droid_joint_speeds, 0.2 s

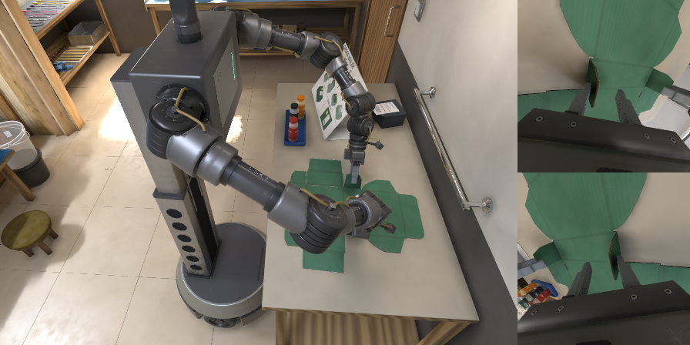R joints 69 21 -106 69 -40 9 137, 558 -102 847, 0 47 -88, 0 -88 -47, 45. L joints 70 22 -111 70 -36 11 139, 557 111 848, 0 -48 -88, 0 -88 48, 45. Torso joints 877. Base. Camera 368 -776 1821, -14 66 -74, 99 15 -5

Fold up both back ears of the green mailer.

[-0.03, -0.33, 0.01, -0.18, -0.13, -0.18, 0.13, 0.59, -0.02, -0.36, 0.00, -0.18, -0.18, -0.22, 0.16, 0.59, 0.000, 0.000, 0.000, 0.00]
